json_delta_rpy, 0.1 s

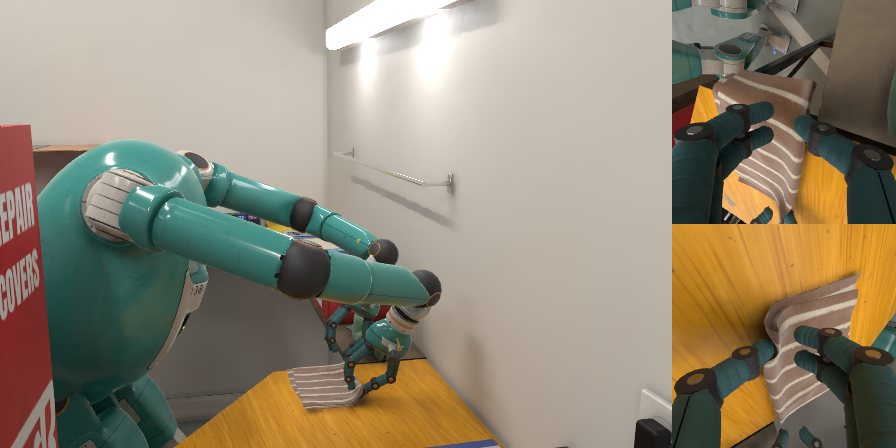R 476 -110 736, -48 14 -86, -87 -13 47, 16, tips 0 -17 146, 12 16 146, -12 16 146. L 441 80 735, -42 -29 -86, 87 16 -47, 16, tips 0 17 146, 12 -16 146, -12 -16 146. Base. Camera 421 -1309 1276, 1 98 -18, 100 -1 0

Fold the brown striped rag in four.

{"right": {"position": {"x": 2.2, "y": 0.0, "z": 2.6}}, "left": {"position": {"x": 1.7, "y": 0.5, "z": 3.4}}}
